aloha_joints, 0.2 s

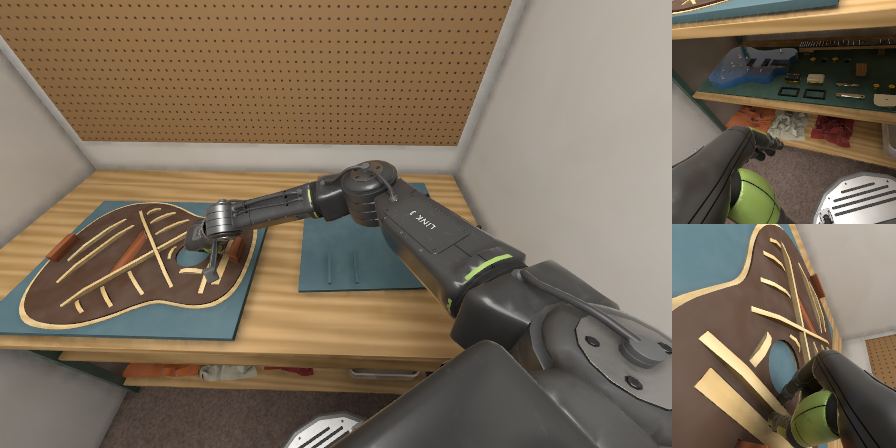R joints 81 9 -104 69 52 -39 15, 616 44 906, 37 -21 -91, 51 86 1, 1, tips 15 35 125, 16 58 126, 7 45 64, -10 42 58, -22 41 52. L joints -60 8 14 134 38 -46 1, 146 221 773, -8 -38 -92, -98 -13 14, 96, tips 15 12 123, 21 -106 124, 4 -106 125, -13 -107 122, -28 -104 102. Torso joints 468. Base. Head -29 46. Camera 91 -38 1440, 61 -33 -72, -48 -88 0
[-1.042, 0.134, 0.242, 2.339, 0.660, -0.808, 0.012, 1.00, 0.015, 0.012, 0.123, 0.021, -0.106, 0.124, 0.004, -0.106, 0.125, -0.013, -0.107, 0.122, -0.028, -0.104, 0.102, 1.419, 0.158, -1.808, 1.208, 0.904, -0.678, 0.268, 0.01, 0.015, 0.035, 0.125, 0.016, 0.058, 0.126, 0.007, 0.045, 0.064, -0.010, 0.042, 0.058, -0.022, 0.041, 0.052, 0.468, 0.000, 0.000, 0.000, -0.500, 0.798]

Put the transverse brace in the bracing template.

[-1.042, 0.134, 0.242, 2.339, 0.660, -0.808, 0.012, 1.00, 0.015, 0.012, 0.123, 0.021, -0.106, 0.124, 0.004, -0.106, 0.125, -0.013, -0.107, 0.122, -0.028, -0.104, 0.102, 1.419, 0.158, -1.808, 1.209, 0.904, -0.678, 0.269, 0.03, 0.015, 0.033, 0.125, 0.016, 0.060, 0.126, 0.007, 0.045, 0.064, -0.010, 0.041, 0.058, -0.021, 0.041, 0.052, 0.468, 0.000, 0.000, 0.000, -0.498, 0.797]
